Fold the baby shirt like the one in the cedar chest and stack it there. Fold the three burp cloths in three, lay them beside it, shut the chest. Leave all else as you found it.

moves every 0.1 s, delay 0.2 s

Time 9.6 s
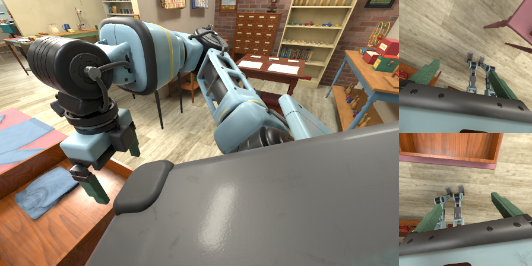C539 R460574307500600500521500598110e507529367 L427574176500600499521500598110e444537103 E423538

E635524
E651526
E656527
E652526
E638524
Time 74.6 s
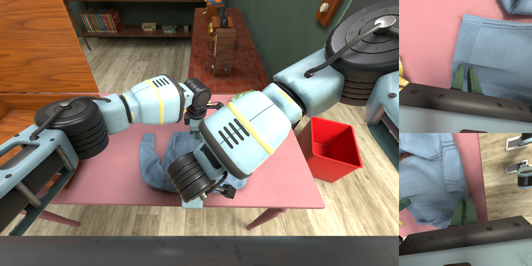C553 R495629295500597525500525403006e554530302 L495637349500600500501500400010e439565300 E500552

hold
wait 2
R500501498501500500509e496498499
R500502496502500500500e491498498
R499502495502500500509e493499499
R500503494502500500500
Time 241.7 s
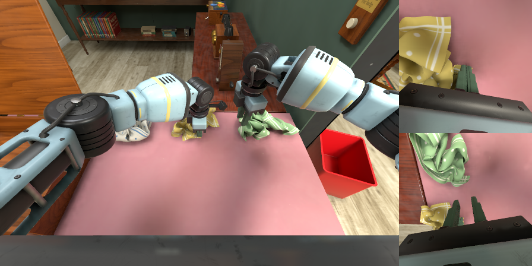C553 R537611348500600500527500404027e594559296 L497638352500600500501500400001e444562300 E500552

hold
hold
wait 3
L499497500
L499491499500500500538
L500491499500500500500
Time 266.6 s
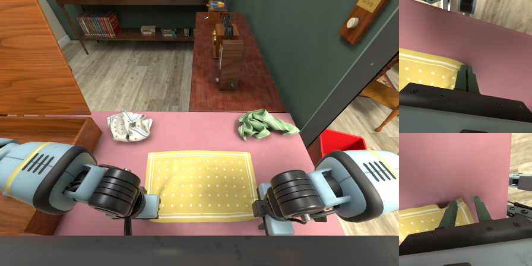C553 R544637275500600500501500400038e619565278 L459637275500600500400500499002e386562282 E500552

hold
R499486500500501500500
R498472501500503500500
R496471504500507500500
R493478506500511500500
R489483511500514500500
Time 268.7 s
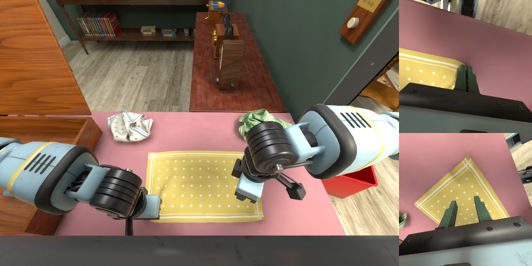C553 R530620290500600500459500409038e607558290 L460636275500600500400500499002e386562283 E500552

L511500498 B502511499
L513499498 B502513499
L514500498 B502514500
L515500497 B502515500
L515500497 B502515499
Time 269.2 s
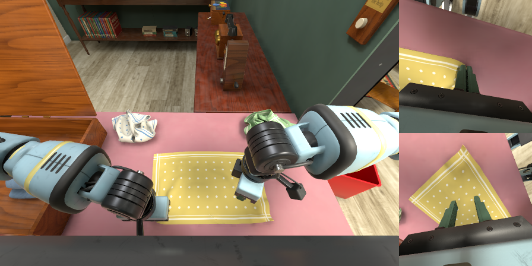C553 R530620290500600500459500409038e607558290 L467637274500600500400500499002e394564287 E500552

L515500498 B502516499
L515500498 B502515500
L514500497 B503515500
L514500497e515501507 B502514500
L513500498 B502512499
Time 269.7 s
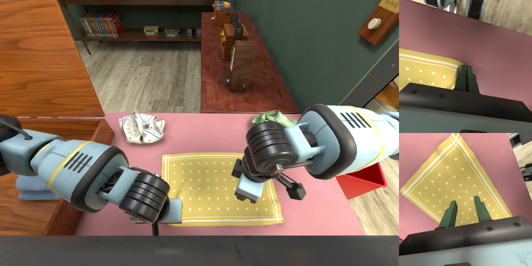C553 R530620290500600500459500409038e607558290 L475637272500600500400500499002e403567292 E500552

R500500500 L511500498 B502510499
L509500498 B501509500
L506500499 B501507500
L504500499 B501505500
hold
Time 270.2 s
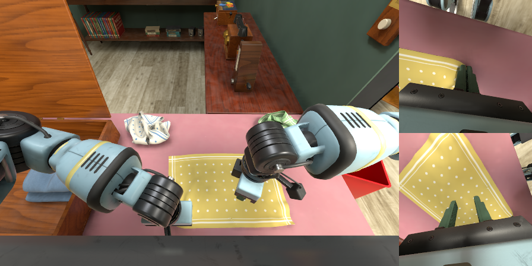C553 R530620290500600500459500409038e607558289 L480637271500600500400500499002e408567293 E500552

hold
hold
hold
hold
R493500507500505500500
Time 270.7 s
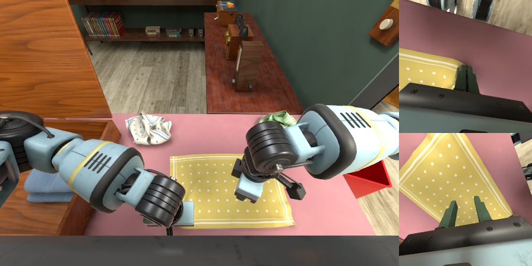C553 R530620290500600500459500409038e607558290 L481637271500600500400500499002e409568294 E500552

R486500513500510500500
R481500516500513500500
R480500517500514500500
R479500518500514500500
R477500519500515500500
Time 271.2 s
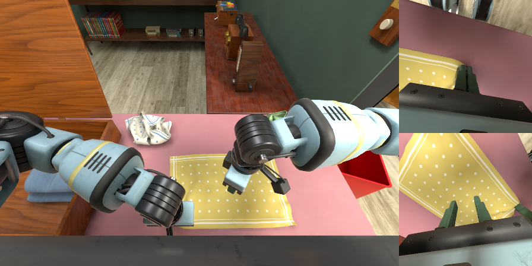C553 R523620296500600500444500417038e600559293 L481637271500600500400500499002e409568294 E500552

R475500519500516500500
R474500519500516500500
R473500519500516500500
R473500519500516500500
R472500519500516500500
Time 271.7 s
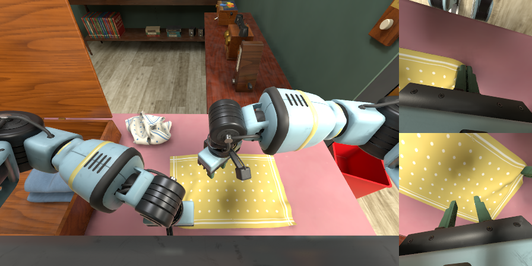C553 R511620306500600500424500435038e589560298 L481637271500600500400500499002e409568294 E500552

R471500519500516500500
R471500518501516500500
R471501518501516500500
R470504518500516501500
R470507518500515501500
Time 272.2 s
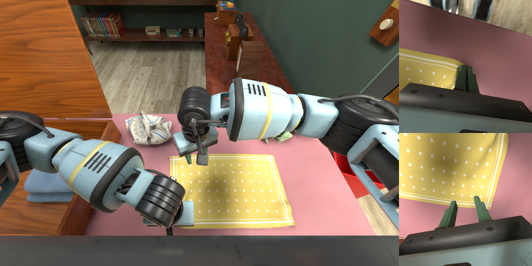C553 R494620316501600500407501464038e569562301 L481637271500600500400500499002e409568294 E500552

R471511516501514500500
R473515513501513500500
R477520508500510500500
R482522505500507500500
R490515503
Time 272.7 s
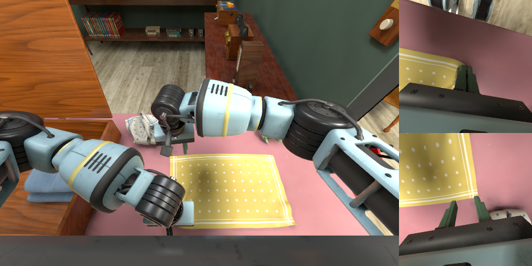C553 R480626324500600500401500487038e555564301 L481637271500600500400500499002e409568294 E500552

hold
hold
hold
R499504499
R499509499
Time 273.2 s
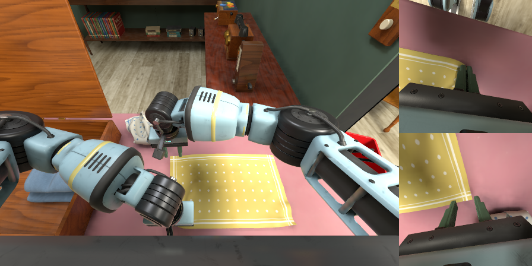C553 R476631325500600500400500491038e548567299 L481637271500600500400500499002e409568294 E500552

R499512499500499500500
R499512499
R499512499
R500510500500499500495
R501506500
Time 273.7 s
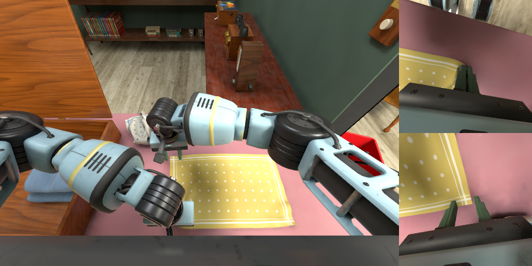C553 R476637324500600500401500490038e547570298 L481637271500600500400500499002e409568294 E500552

R502503500500500500495
R503503500
R504503500500500501493
R505503500
R504503500500500500496
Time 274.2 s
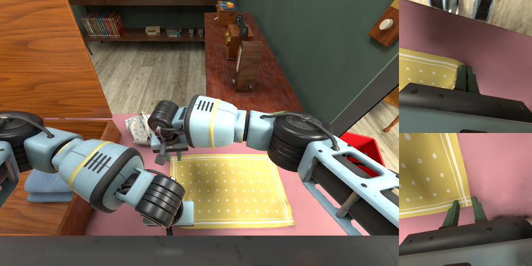C553 R477638324500600500401500489022e548571298 L481637272500600500400500499002e409568294 E500552

R504503500
R503503500499500500493
R503502500
R502502500500500500497
R502502500
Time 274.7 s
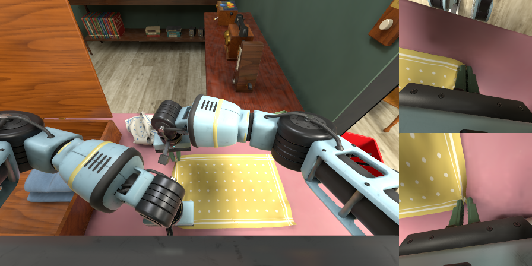C553 R478638324500600500401500489010e550571298 L481637271500600500400500499002e409568294 E500552

R502501500500501500495
hold
R502501500
hold
hold
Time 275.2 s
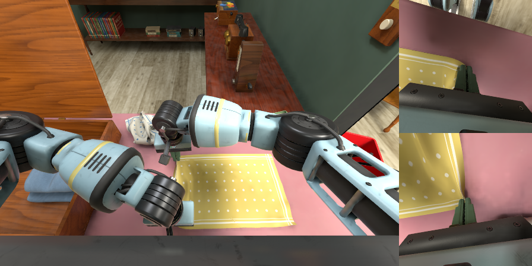C553 R479637324500600500401500490002e551571298 L481637271500600500400500499002e409568294 E500552

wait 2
R504493501500502500500 L503492500
R507485501500505501500 L506484500500500501500
R510479501500504502500 L509480499500500502500
R513478501500502503500 L512479499499500503500
R517478501500500503500 L516478499499500503500
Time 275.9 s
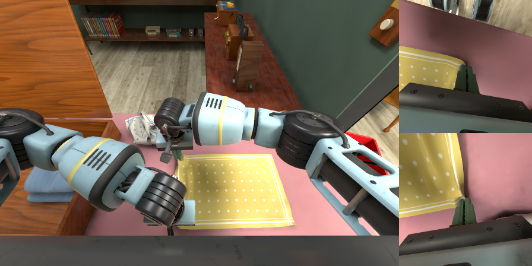C553 R480634324499600500400499493002e553569299 L482633272499600500400499499002e411566295 E500552

R521478501499500504500e529488503 L520479499500500504500
R526479502499500505500 L524481499500500505500
R530482503500500506500 L528483499500500506500
R533487503500500506500 L531488499500500506500
R535491503500500507500 L532492499500500506500
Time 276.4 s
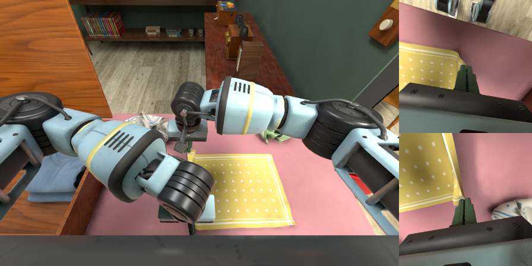C553 R490623325492600500400492495002e568564301 L492622271492600500400492498002e425560300 E500552

R536497503500500507500 L533498498500500507500
R536501504500500507500 L533502498499500507500
R534507504500500506500 L531508498499500506500
R531512504500501506500 L529513498499500505500
R527516503501501504500 L525517497499501504500
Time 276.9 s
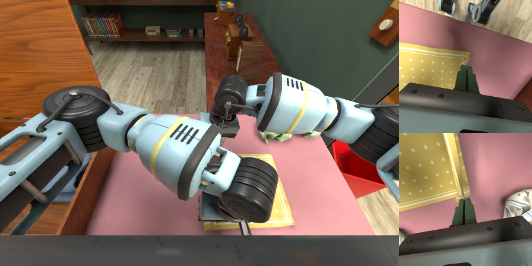C553 R511620327479598499402479494002e594566294 L511619272479598500402479498002e453559299 E500552

R523518503501500502500 L522520497
R519520503501500501500 L518521498500500500500
R515520504 L513522498
R511520504 L510521497
R508517503 L507519497
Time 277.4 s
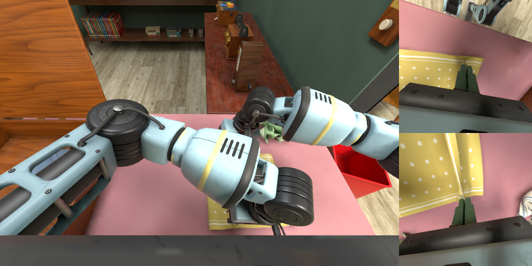C553 R524629327474597499404474494002e604570288 L523628272474596501404474498002e465564295 E500552

R504511503 L504512498
hold
hold
L499501497
hold
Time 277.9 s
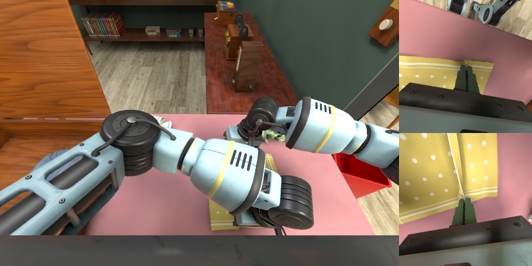C553 R527635327474597499404474494002e606572286 L525634272474597501403474498002e468567293 E500552

R499500503 L498501497
R497501504501501499500 L495503498498500498500
R495503505501501497500 L492504499498500497500
R493504505501500496500 L490505499499500497500
R494503505501500496513 L490504498499500496513e486500506
R499502505501500494500e491495508 L496503498499500494500
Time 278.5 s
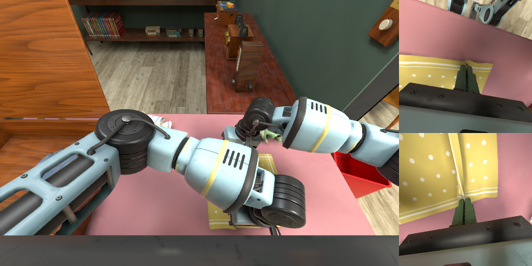C553 R525635327477597499403477495002e604572287 L523635272477597500403477498002e465567294 E500552

R504501503501500492523 L502502499499500492523
R505500500500500491500 L506500501500500491500
R506501499500500490515 L506500500500500490515
R506500500500500490500 L506500500500500490500
R506499500500500491500 L506500501500500491500
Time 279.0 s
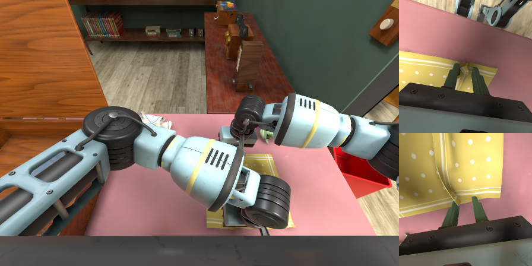C553 R526635328490599499401490495037e599570291 L523635272490599500401490498036e458567296 E500552

R504500500 L504499500
hold
hold
hold
R505500499500500500494 L506500501500500499494
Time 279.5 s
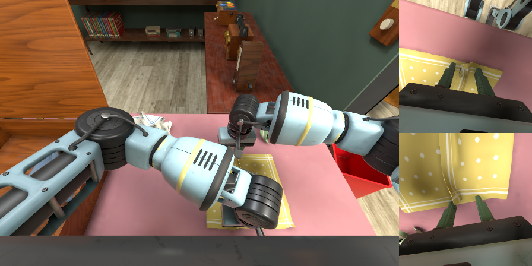C553 R528635328500600500400500495044e596568293 L525635272500600500400500498044e454568297 E500552

R511499498 L513500502
R515499498 L518500502
R516500498 L519499501
R517499499500502500500 L519499501
R516497500500503500500 L519497500
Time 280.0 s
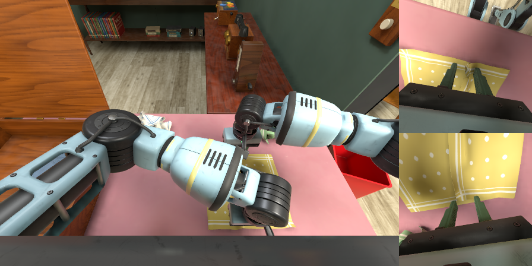C553 R534635327500600500400500495038e601568291 L532635273500600500400500498038e460569295 E500552

R512493501 L516494499
R507490501500501500500 L511491499500500500500
R503487501 L507487500
R502486500 L504485500
R501490500 L502489500
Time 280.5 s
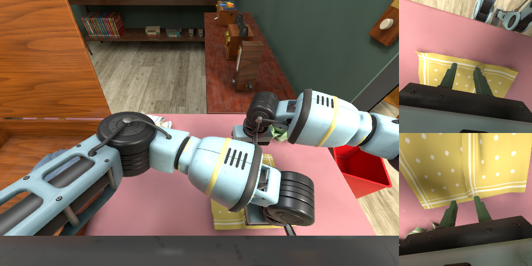C553 R539632328499600500400499498038e605566289 L539632273500600500400500498038e466568293 E500552

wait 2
R500500500
hold
B500496500
B500488500
B500481501
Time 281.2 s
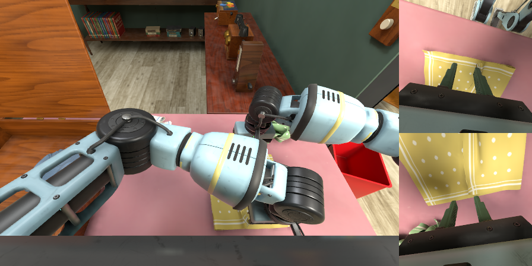C553 R540628328499600500400499498038e606564289 L540628273500600500400500498038e467566294 E500552

B500474501
B500470501
B500469500
B500470500
B500472501
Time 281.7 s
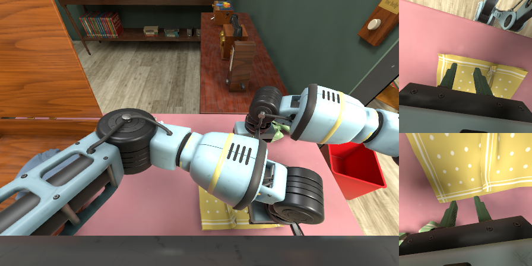C553 R540628328500600500400500498038e608564289 L540628273500600500400500498038e468566294 E500552

B500477501
B500484500
B500492500
hold
hold
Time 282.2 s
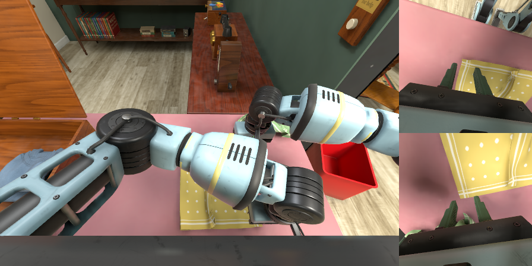C553 R540628328499600500400499498038e605564289 L540629273500600500400500498038e466566294 E500552

hold
hold
hold
hold
hold
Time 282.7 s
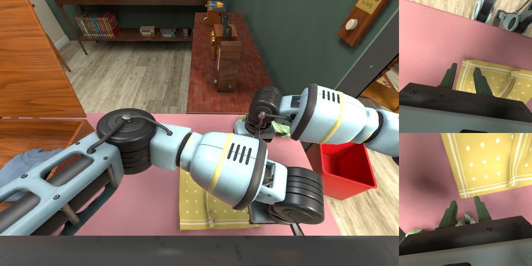C553 R540628328499600500400499498038e606564289 L540628273500600500400500498038e467566294 E500552

R500504499 L499504499
R500509499 L498508498
R500512499 L497511498
R500512499 L497512499
R500512499500501500500 L498512499
R501512500 L499512499500501500500
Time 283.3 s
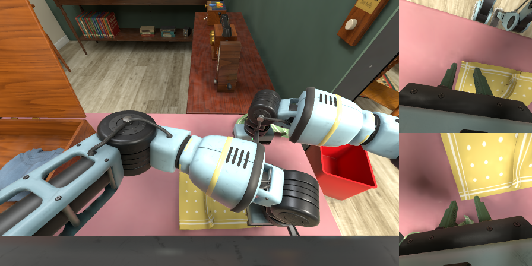C553 R540631327500600500400500498038e606566288 L539631272500600500400500498038e466567293 E500552

R501511500 L500511499
R500510500500500500495 L500510500500500500495
R498506500 L499506500
R497502500500500500495 L498503500500500500495
R497502500 L497503500
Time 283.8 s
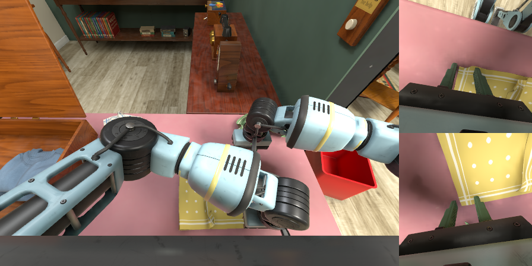C553 R540638327499600500400499499033e605569288 L539637272500600500400500499033e466571293 E500552

R498502499500500499493 L497503500500500500493
R497502499 L496503500
R497502500500500500496 L496503500500500499496
R497502500 L496503501
R497502500500500500493 L496503501499500500493
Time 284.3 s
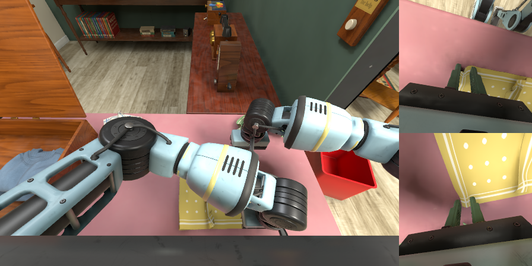C553 R539638327500600500400500499021e604569289 L538637271500600500400500499021e465571293 E500552

hold
R499502500500500499497 L498502500500500500497
R499502500 L498502500
R499501500500500500495 L498502500500500500495
R498501500 L498501500
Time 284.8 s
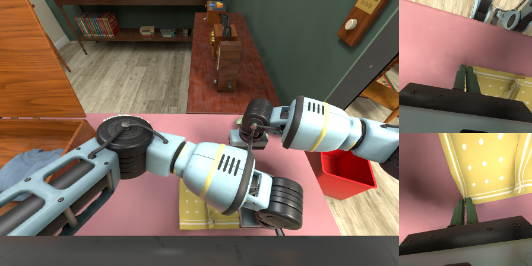C553 R537638327500600500400500499006e603569289 L536637272500600500400500499005e463571294 E500552

L498501500
hold
hold
hold
R497494500500500499500 L497494500500499499500
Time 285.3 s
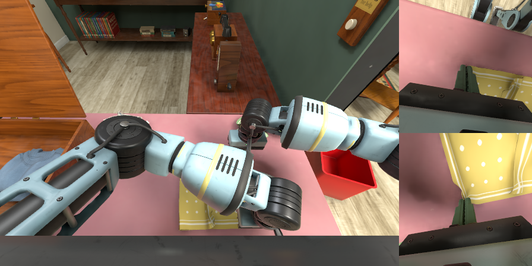C553 R537637327500600500400500499002e603569289 L535637271500600500400500499002e463571294 E500552

R494486500500500498500 L493486500
R489480501500500497500 L490480500500500497500
R486479500500500496500 L487479500500500496500
R483478500500500494500 L482479500499500495500
R479479500499500493500 L478479500499500494500
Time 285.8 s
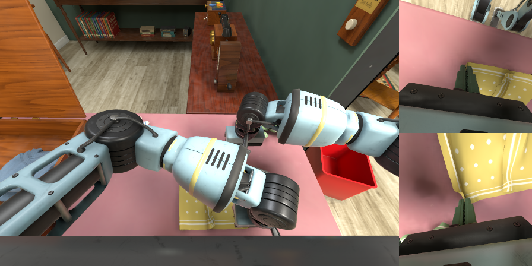C553 R534631327503600500400503499002e601567291 L532631271504600501400504499002e459568295 E500552

R474481500499500491500 L474480499500500492500
R470483500500500490500 L470483499500500490500
R466486500500500489500 L467487500500500489500e448496503
R464491500500500489500 L465491500500500489500
R463496500500499489500e445489509 L464496500500500489500
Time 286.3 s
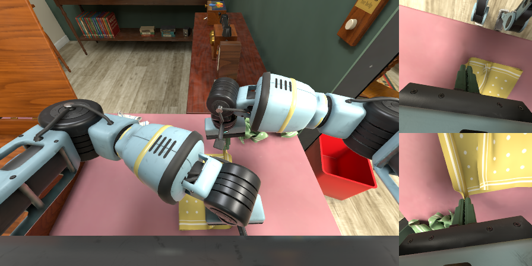C553 R520621327518598500402518499002e584562299 L519621271519598500402519499002e440565299 E500552

R464501500500499489500e444485505 L465501500500500489500
R466506500501500489500e444490500 L466505500500500490500
R469510500501500490500 L469510499500500491500
R473514500500500494500 L473514500500500493500
R476517500500500497500 L477517500
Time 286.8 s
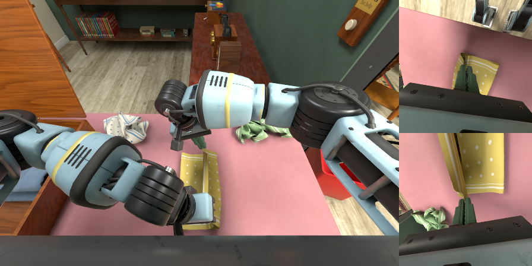C553 R501621327538592501408538499002e555556302 L500621270538593501407538499002e409567294 E500552

R481519501 L482518500
R485519500 L485519500
R489518500 L489518501500500500500
R493515500 L493516500
R497509500 L496509500
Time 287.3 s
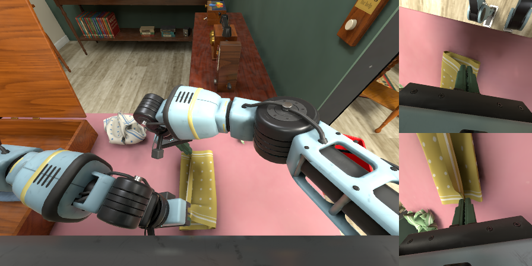C553 R490630327542591500409542499002e537561298 L489630270542591501409542499002e392571284 E500552

L499503500
R500501500
hold
R499500500500500501517 L499500500500500501517
R498499500500500506500 L498499500500500506500
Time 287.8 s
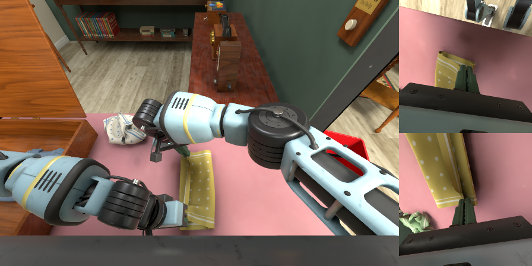C553 R489633327542591501409542499002e534564296 L488633270542591501409542499002e389573281 E500552

R497497500500500511529 L497498500500500511529
R497497501500500514500 L497497500500500514500
R495497500500500515517 L497497500500500515517
R495497500500500515500 L496498500500500515500
R495497500499500515500 L496498500500500514500
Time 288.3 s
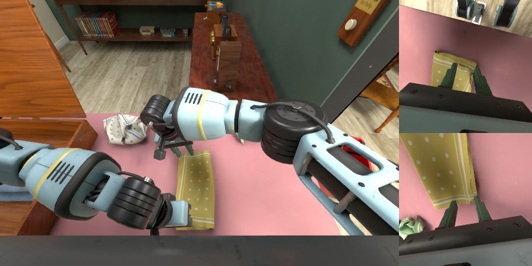C553 R487632327524597501403524499050e544564299 L486632270524597501403524499050e399570289 E500552

R496497500499501515500 L496498500500500514500
R496497500500501513500 L497498500500500514500
R498498500500500508500 L498498500500500509500
hold
R499500500
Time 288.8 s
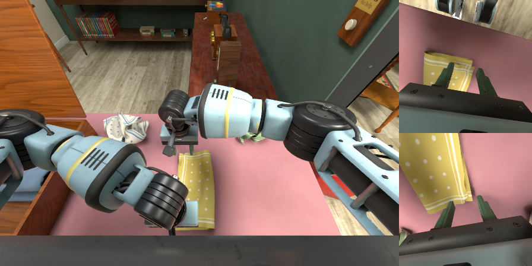C553 R485631327500600500400500499050e556566301 L484631270500600501400500499050e412567295 E500552

hold
hold
hold
R500504497500500499497 L498504503500500499497
R500508493500500498500 L497509506500500498500
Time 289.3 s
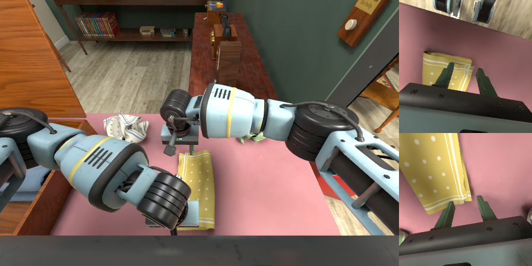C553 R485631327500600500400500499050e556566301 L484631270500600501400500499050e412567295 E500552

R500512493500500498500 L497511506500500498500
R501512495500500498500 L498511505500500498500
R501512497500500498500 L499512504500500498500
R501510499500500498497 L500511501500500498496
R501506500 L501506500
